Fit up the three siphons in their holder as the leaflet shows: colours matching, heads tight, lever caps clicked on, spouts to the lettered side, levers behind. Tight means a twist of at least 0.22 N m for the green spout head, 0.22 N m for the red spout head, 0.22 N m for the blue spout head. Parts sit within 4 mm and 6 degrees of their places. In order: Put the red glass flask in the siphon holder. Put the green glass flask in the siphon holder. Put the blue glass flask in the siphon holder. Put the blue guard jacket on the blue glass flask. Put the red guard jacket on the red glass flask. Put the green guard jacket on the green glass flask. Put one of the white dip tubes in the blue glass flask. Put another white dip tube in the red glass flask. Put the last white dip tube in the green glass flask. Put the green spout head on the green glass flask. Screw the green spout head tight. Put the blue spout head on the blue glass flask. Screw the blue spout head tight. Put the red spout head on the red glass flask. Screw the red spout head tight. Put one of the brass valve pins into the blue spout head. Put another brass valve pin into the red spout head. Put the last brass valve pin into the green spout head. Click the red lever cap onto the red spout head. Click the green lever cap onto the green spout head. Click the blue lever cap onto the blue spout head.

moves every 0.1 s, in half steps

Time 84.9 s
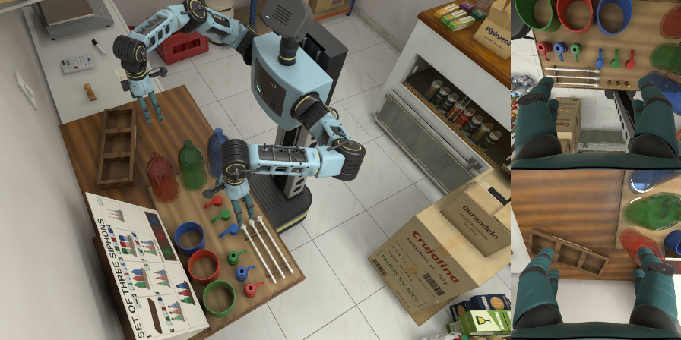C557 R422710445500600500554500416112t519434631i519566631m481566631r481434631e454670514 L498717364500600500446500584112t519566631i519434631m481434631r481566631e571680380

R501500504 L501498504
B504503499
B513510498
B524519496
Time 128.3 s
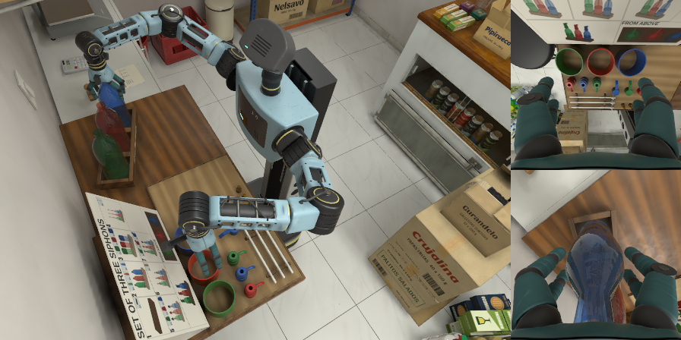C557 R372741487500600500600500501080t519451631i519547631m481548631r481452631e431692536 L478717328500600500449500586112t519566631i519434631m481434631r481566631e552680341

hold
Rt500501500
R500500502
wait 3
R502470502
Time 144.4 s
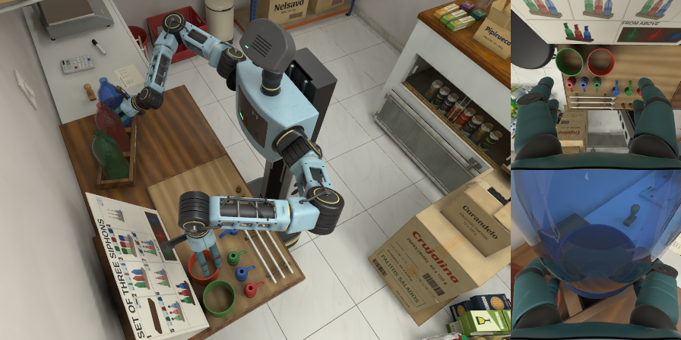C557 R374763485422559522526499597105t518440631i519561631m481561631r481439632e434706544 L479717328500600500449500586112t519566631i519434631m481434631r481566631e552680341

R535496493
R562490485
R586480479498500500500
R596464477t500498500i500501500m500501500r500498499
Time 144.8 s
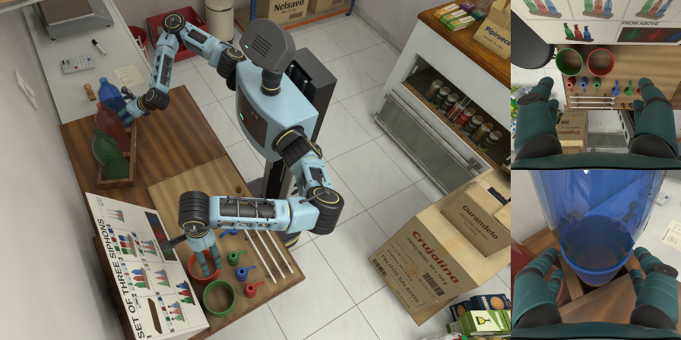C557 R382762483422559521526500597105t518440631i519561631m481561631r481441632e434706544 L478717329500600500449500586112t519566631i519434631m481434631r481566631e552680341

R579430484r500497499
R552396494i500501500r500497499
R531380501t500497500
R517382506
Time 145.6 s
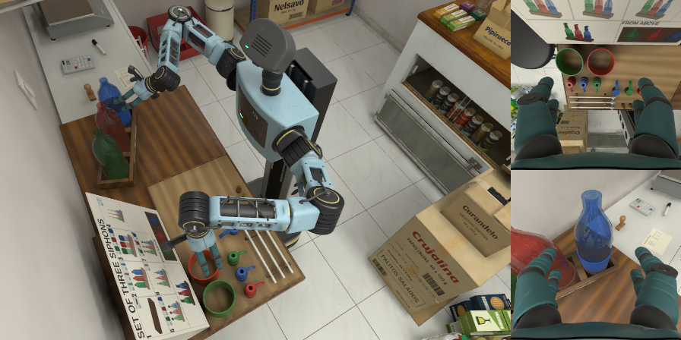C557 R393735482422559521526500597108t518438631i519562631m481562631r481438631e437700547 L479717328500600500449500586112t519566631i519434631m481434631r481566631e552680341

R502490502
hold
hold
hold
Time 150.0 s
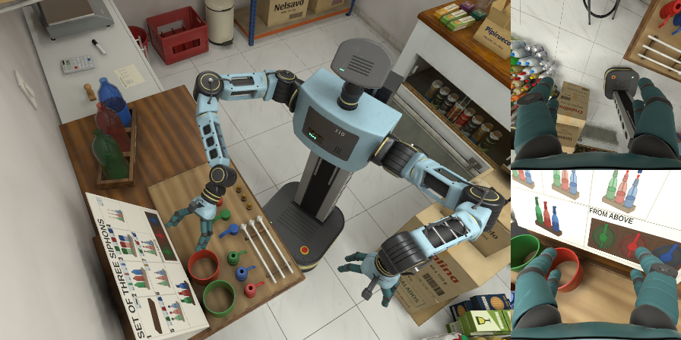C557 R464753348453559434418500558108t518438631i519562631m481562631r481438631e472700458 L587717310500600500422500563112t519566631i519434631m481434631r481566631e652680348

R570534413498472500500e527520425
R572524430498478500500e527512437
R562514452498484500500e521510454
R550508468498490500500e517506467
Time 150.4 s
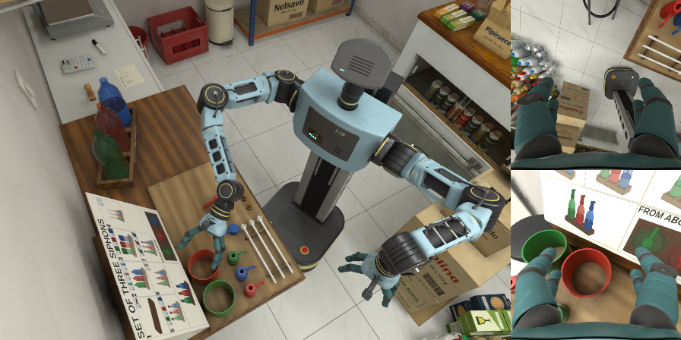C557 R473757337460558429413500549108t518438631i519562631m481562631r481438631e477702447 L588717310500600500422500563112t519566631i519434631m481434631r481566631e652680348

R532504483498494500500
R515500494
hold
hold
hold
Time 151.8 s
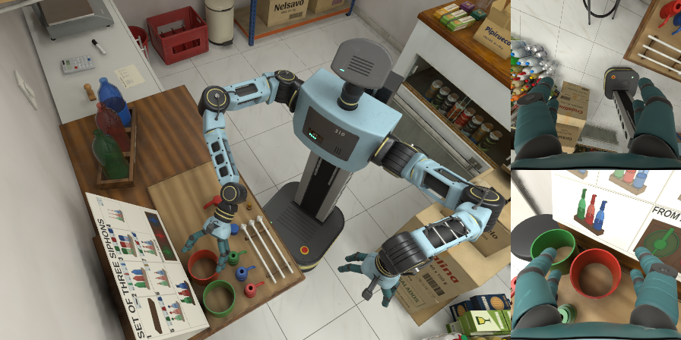C557 R477757334462558428411500546108t518438631i519562631m481562631r481438631e478702445 L588717310500600500422500563112t519566631i519434631m481434631r481566631e652680348

R501520504
R503542504
R503566504
R503578504
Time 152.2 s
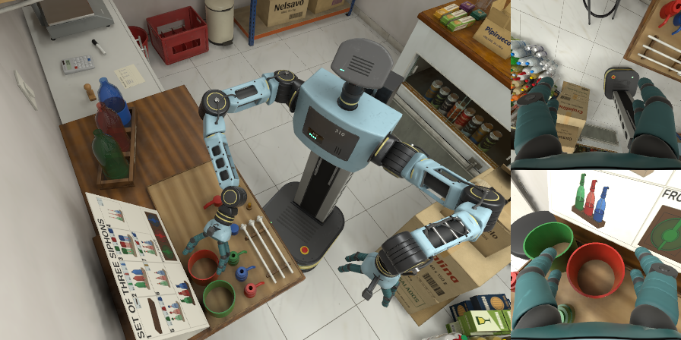C557 R477764334462558428411500546108t518438631i519562631m481562631r481438631e478705444 L588717310500600500422500563112t519566631i519434631m481434631r481566631e652680348

R501572504
R500558502t500505500i500495500m500495500r500505500
R501536504
R501520504t500504500i500495500m500495500r500505500
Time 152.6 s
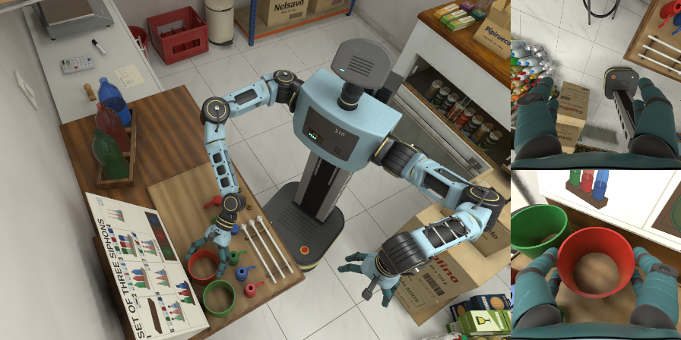C557 R477773334462558428411500546099t518443631i519558631m481558631r481442631e479712443 L588717310500600500422500563112t519566631i519434631m481434631r481566631e652680348

Rt500504500i500496500m500495500r500505500
Rt500501500i500495500m500495500r500505500
Rt500499500i500501500m500495500r500505500
Ri500501500m500495500r500505500
Rt500506501i500491501m500492501r500508501
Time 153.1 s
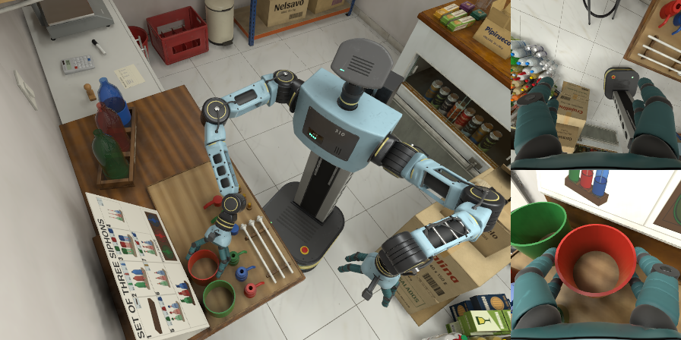C557 R477774335462558428411500546098t519442631i519557631m481552631r481447631e479712443 L588717310500600500422500563112t519566631i519434631m481434631r481566631e652680348

Rt500521502i500469501m500472500r500528500
Rt500533500i500451495m500453494r500547494
Rt500536498i500446491m500447489r500554490
Rm500447489
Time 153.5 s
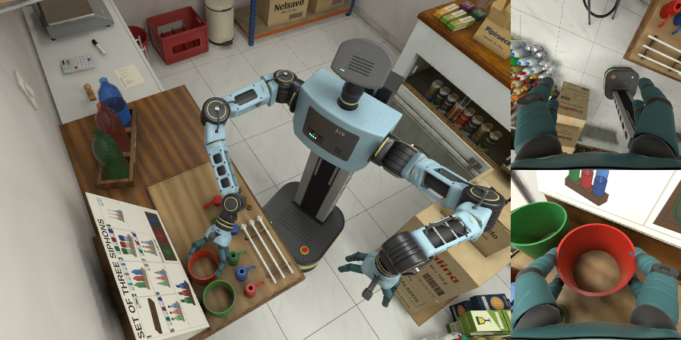C557 R478774335462558428411500546091t519447631i519554631m481551631r481450631e479712443 L588717310500600500422500563112t519566631i519434631m481434631r481566631e652680348

Ri500446491r500552489
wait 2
R496482511
R489464524498502500500e489474520
R477448552498506500500
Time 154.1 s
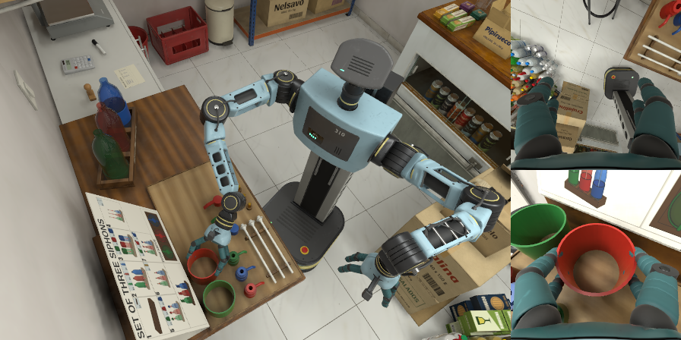C557 R477772336462558428412500547091t519447631i519554631m481551631r481450631e478711444 L588717310500600501422500563112t519566631i519434631m481434631r481566631e652680348

R464440582500512500500
R451432602500516500500
R440428610500520500500
R434426611500524500500e473464601
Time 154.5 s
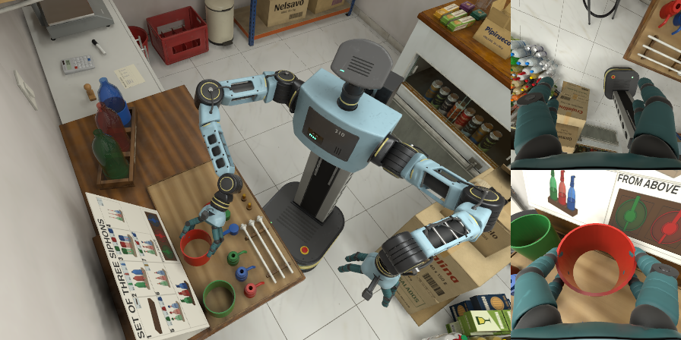C557 R471763348457557430415500552091t519447631i519554631m481551631r481450631e472704457 L588717310500600501422500563112t519566631i519434631m481434631r481566631e652680348

R431426607500526500500e481464600
R429424606500530500500e488468595
R429426606500532500500e494474592
R427424606502538500500
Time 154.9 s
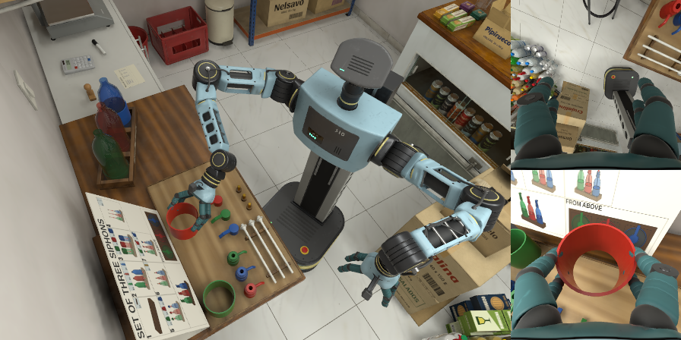C557 R458750367447557438424500565091t519447631i519554631m481551631r481450631e469699474 L588717310500600501422500563112t519566631i519434631m481434631r481566631e652680348

R425424604502540500500
R422426603500544500500
R422426603500546500500
R422426603500550500500
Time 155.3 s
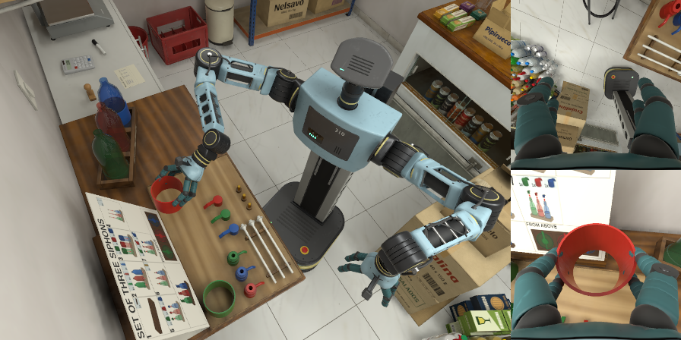C557 R445738384434557451441500581091t519447631i519554631m481551631r481450631e470697486 L588717310500600501422500563112t519566631i519434631m481434631r481566631e652680348

R420428603500552500500
R418430601500552500500e509486533
R416430602502552500500
R416432602502550502500
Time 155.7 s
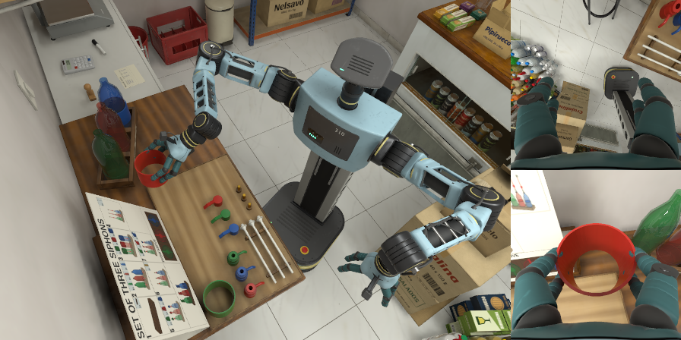C557 R434728398425558469462501593091t519447631i519554631m481551631r481450631e471696493 L587717310500600500422500563112t519566631i519434631m481434631r481566631e652680348

R414434602502550502500
R412436602500548502500
R411438605500546500500
R411442605500542500500
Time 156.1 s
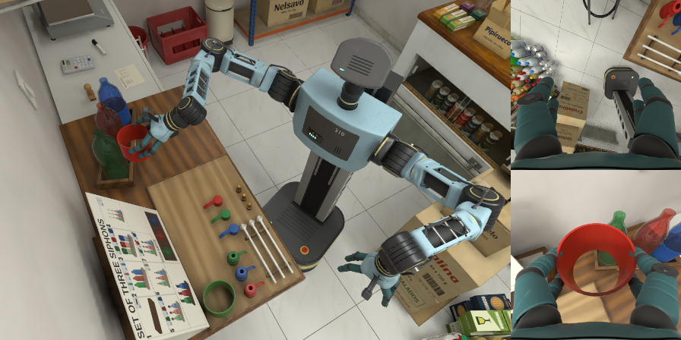C557 R418717417419558492491500600091t519447631i519554631m481551631r481450631e472696497 L587717310500600500422500563112t519566631i519434631m481434631r481566631e652680348

R409446605500538500500
R404450603500534502500e506492513
R402456604500530502500
R400464604500526502500
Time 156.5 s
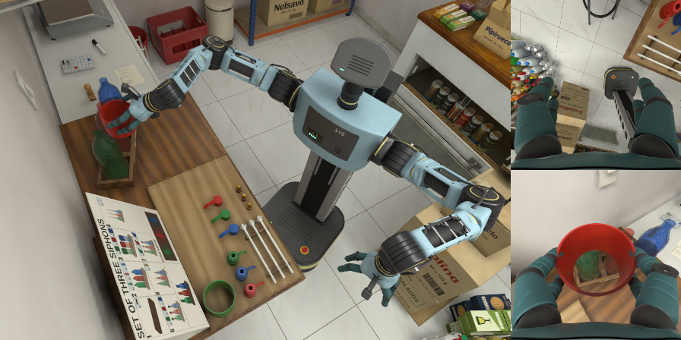C557 R402709434419558508510500599091t519447631i519554631m481551631r481450631e473695499 L587717310500600500422500563112t519566631i519434631m481434631r481566631e652680348

R400474602500524502500
R405486595500520502500
R416494584500518502500
R433502565
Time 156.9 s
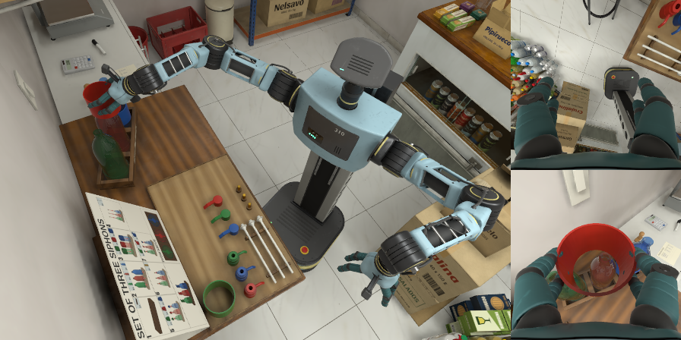C557 R386706449421558518522500598091t519447631i519554631m481551631r481450631e473695499 L587717311500600500422500563112t519566631i519434631m481434631r481566631e652680348

R451504548500508502500
R472502529500506502500
hold
hold
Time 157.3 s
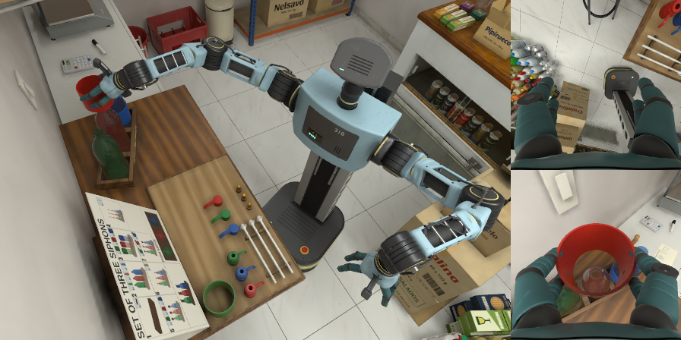C557 R380707455421558521526500597091t519447631i519554631m481551631r481450631e473696499 L587717311500600500422500563112t519566631i519434631m481434631r481566631e652680348

R500498502500500502500
hold
R502498502
R504512499
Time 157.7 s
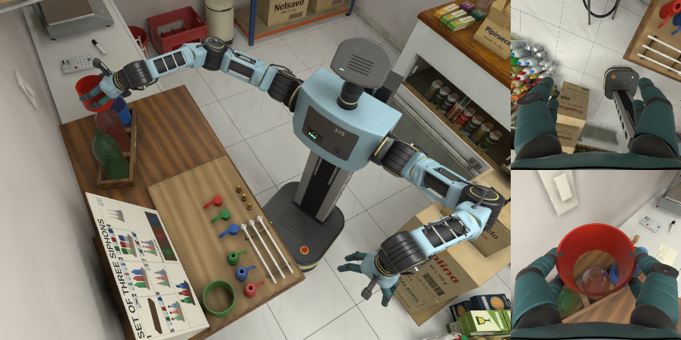C557 R380707455421558521526500597091t519447631i519554631m481551631r481450631e473696499 L587717311500600500422500563112t519566631i519434631m481434631r481566631e652680348

R504536497500500498500
R504566497501500496500
R502590500
R504600501
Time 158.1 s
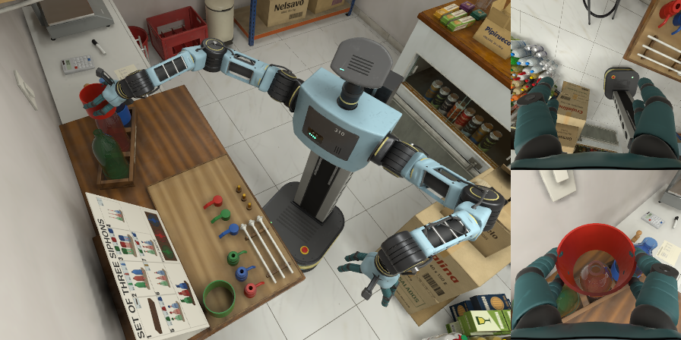C557 R380718455422559522526499597091t519447631i519554631m481551631r481450631e473698500 L587717310500600500422500563112t519566631i519434631m481434631r481566631e652680348

R504596501
R504588501
R504582501
R504584501e498514500
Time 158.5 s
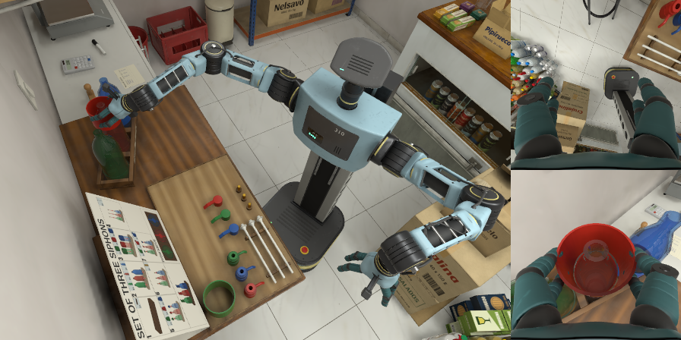C557 R380733455422559522526499597091t519447631i519554631m481551631r481450631e473703501 L587717311500600500422500563112t519566631i519434631m481434631r481566631e652680348

R502592502e497510496
R503612504500500498500
R493630505
R496610503m500450490r500550490
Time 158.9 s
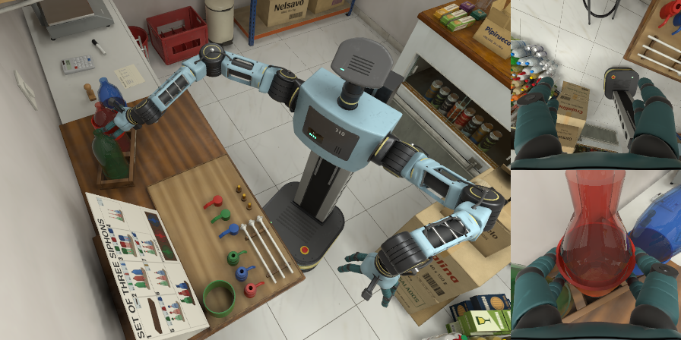C557 R380750455422559522526499596090t519447631i519554631m481549632r481450632e472705501 L587717310500600500422500563112t519566631i519434631m481434631r481566631e652680348

R503588504
R507566503
R504550501
R500536502
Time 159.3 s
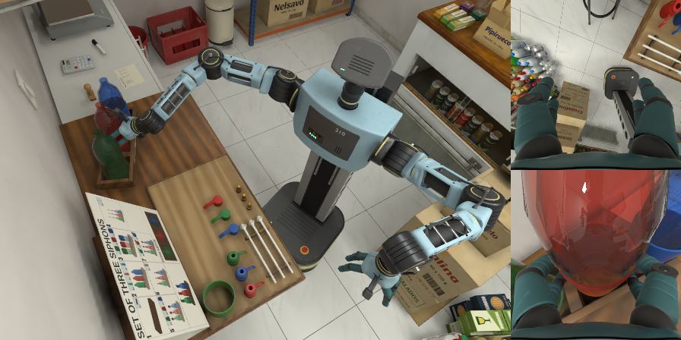C557 R380761455422559521526500597090t519447631i519554631m481549632r481450632e471707499 L588717310500600500422500563112t519566631i519434631m481434631r481566631e652680348

hold
hold
hold
hold
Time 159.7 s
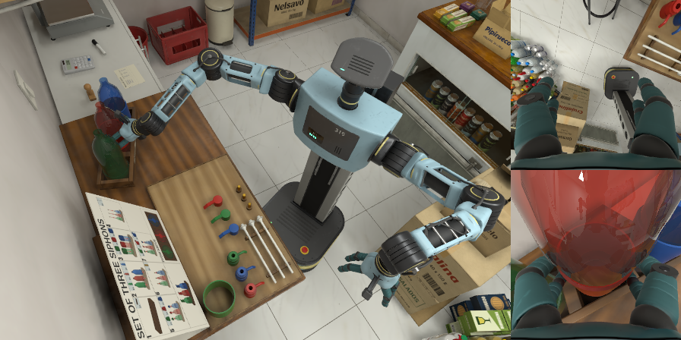C557 R380763455422559521526500597090t519447631i519554631m481549632r481450632e471708499 L588717310500600500422500563112t519566631i519434631m481434631r481566631e652680348

Rt500526500i500458497m500461495r500539496
Rt500509501i500486502m500487501r500513501
R496500503t500499500i500501500m500501500r500499500
Rt500497500i500503500m500503500r500497500
Rt500495500i500504500m500504500r500495500
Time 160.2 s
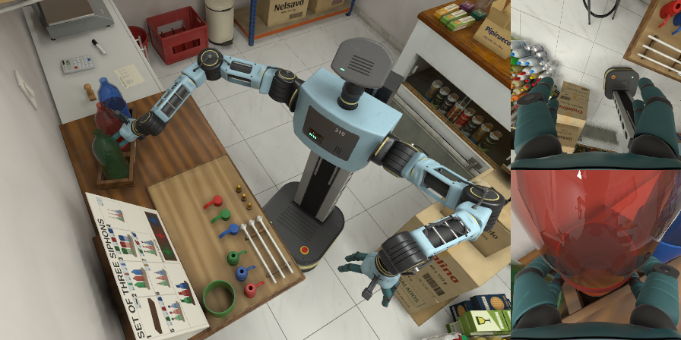C557 R380763455422559521526499597097t520444631i519557631m481552631r481447631e471708499 L588717310500600500422500563112t519566631i519434631m481434631r481566631e652680348

Rt499493500i500506500m500509500r500491500
R500498502t499494500i500506500m500510499
Rt499499500i500501500m500506500
Rm500502500r500499500
R502498502
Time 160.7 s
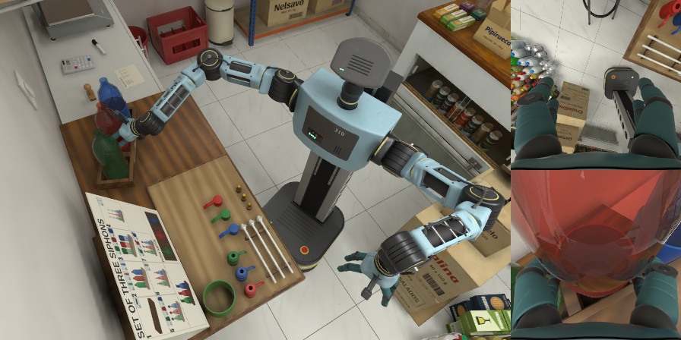C557 R380763455422559521526500597105t518439631i519561631m481561631r481439631e471708498 L587717311500600500422500563112t519566631i519434631m481434631r481566631e652680348

Rm500499500
R502498502
R510498499
R533494493
R560490485
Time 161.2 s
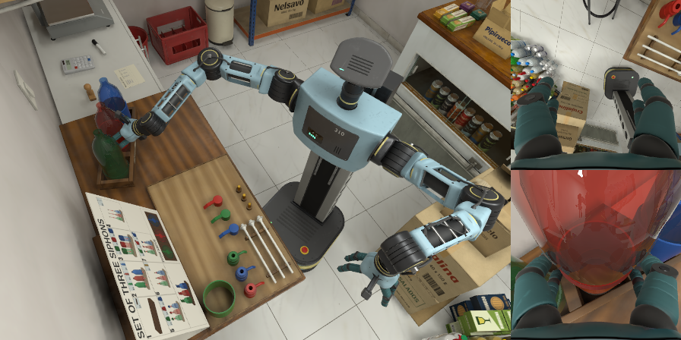C557 R381763454422559521526500597105t518439631i519560631m481560631r481439631e471708499 L587717310500600500422500563112t519566631i519434631m481434631r481566631e652680348

R586488479
R600484469498498500500t500498500i500502500m500502500r500498500
R608480449498494500500r500497499
R607476429500488500500
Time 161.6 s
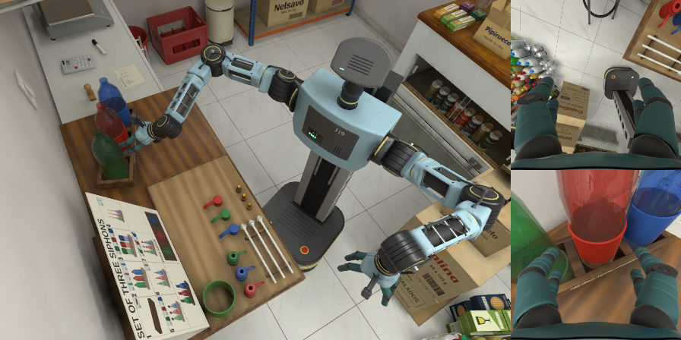C557 R398760449421559519524501597104t519442632i519562631m481562631r481438631e473709505 L587717311500600500422500563112t519566631i519434631m481434631r481566631e652680348

R604476410500484500500t500496499e492486477
R598478398502480500500t500494498e489478465
R595482395500478500500t500497499
R591486393500474500500t501500500
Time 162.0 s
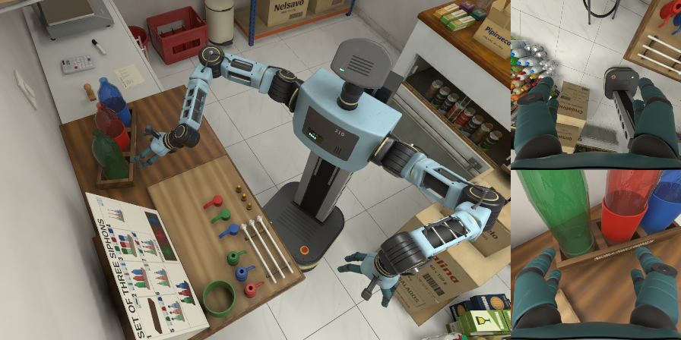C557 R413757432420558511513500599110t518437631i519562631m481562631r481438631e472706500 L587717310500600500422500563112t519566631i519434631m481434631r481566631e652680348

R589488392500470498500t500501500
R587492390500466498500
R586494386500462500500
R584496386500460500500e492480434
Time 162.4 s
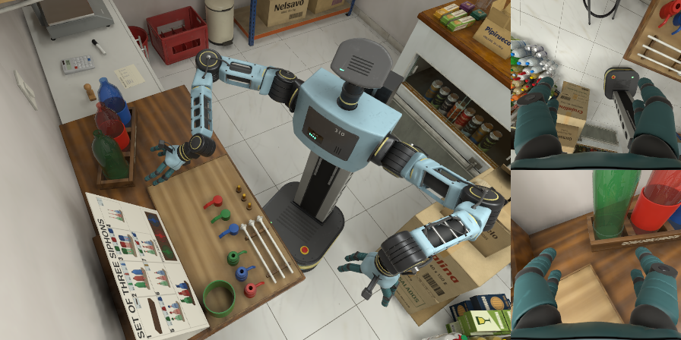C557 R427756413419558495494500600108t519438631i519562631m481562631r481438631e470704491 L587717310500600500422500563112t519566631i519434631m481434631r481566631e652680348

R582496386500456500500
R578496389500454500500
R575498392500450500500
R573498392498450500500
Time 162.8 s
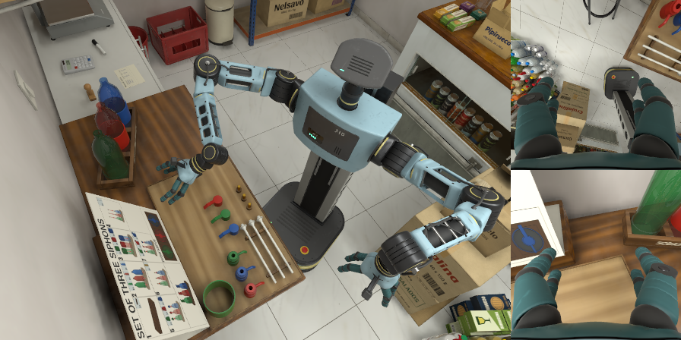C557 R439756395423558476470499595109t519438631i519562631m481562631r481438631e469701481 L588717310500600500422500563112t519566631i519434631m481434631r481566631e652680348

R571498394498450500500
R569498396498450500500
R567500397498448500500e505492451
R567500395498448498500
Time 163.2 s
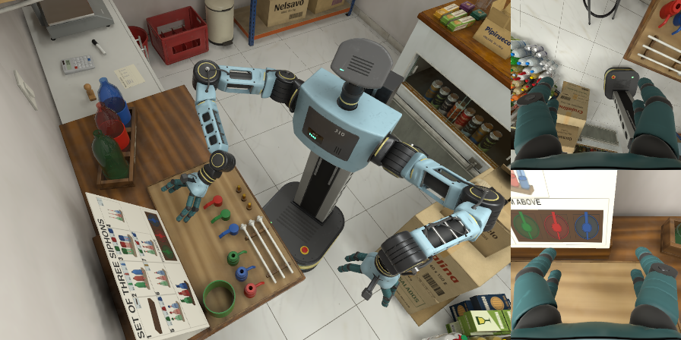C557 R450756377432558455445500583108t519438631i519562631m481562631r481438631e469701473 L588717310500600500422500563112t519566631i519434631m481434631r481566631e652680348

R569500393498448498500
R570500388498450500500
R572502386498452500500
R571502384498454500500e519502426
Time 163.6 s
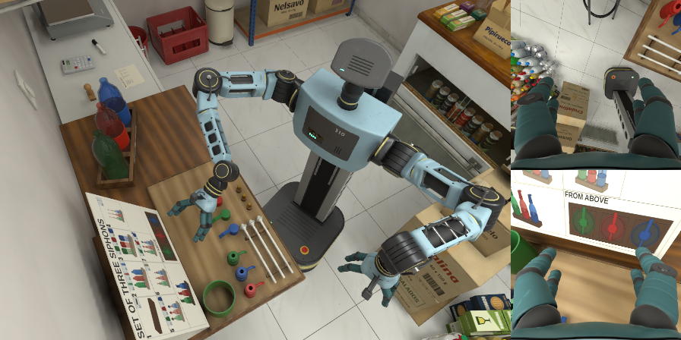C557 R462756358446558439425500566108t519438631i519562631m481562631r481438631e471700463 L588717310500600500422500563112t519566631i519434631m481434631r481566631e652680348

R573500382498456500500e526500419
R573500382498458500500
R573500382498462500500
R573500384498468500500
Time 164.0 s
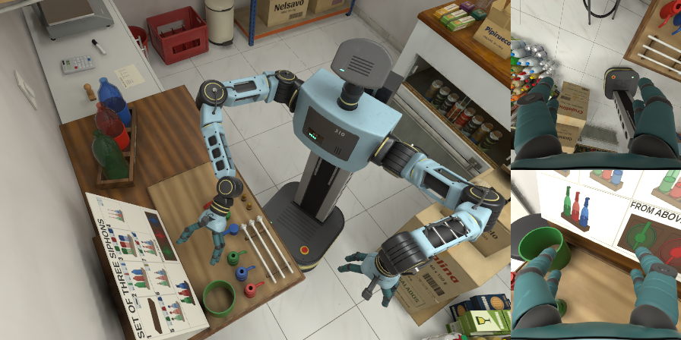C557 R474757338461558429412500547108t519438631i519562631m481562631r481438631e476701450 L588717310500600500422500563112t519566631i519434631m481434631r481566631e652680348

R573500384498472500500
R572498386498474498500
R567498397498478498500e564514415
R559496410498482500500
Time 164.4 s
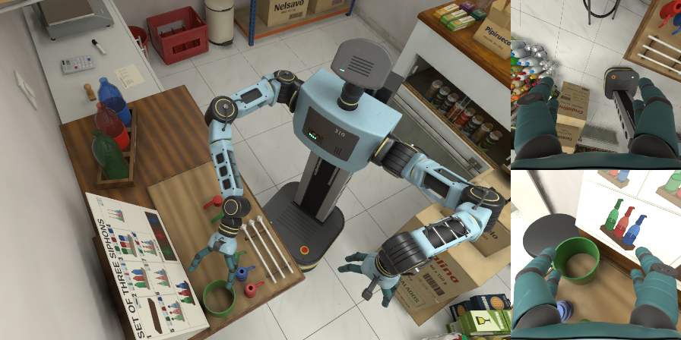C557 R484757321471559424407500536108t519438631i519562631m481562631r481438631e485703435 L588717310500600500422500563112t519566631i519434631m481434631r481566631e652680348

R546496430496488501500
R535498450496492501500
R520496471
hold
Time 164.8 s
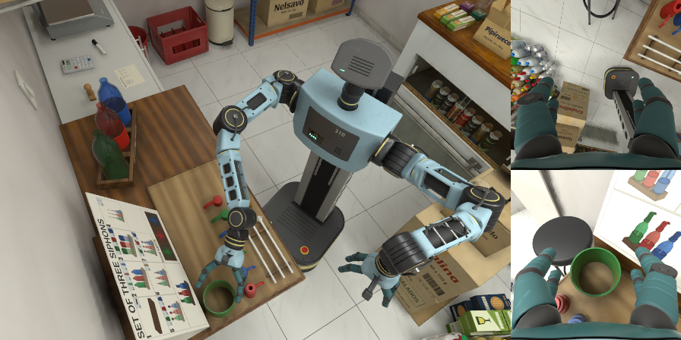C557 R491757311475558422405500531108t519438631i519562631m481562631r481438631e492705427 L588717310500600500422500563112t519566631i519434631m481434631r481566631e652680348

hold
R500498502500498500500
hold
hold
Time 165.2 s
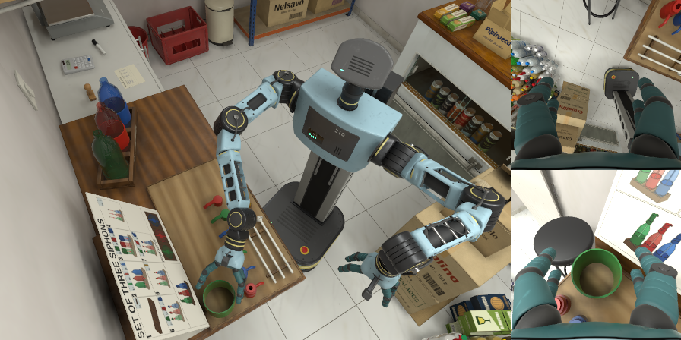C557 R491757310476558422405500530108t519438631i519562631m481562631r481438631e493705427 L588717310500600500422500563112t519566631i519434631m481434631r481566631e652680348

hold
hold
R499520504
R499542504
R499566504
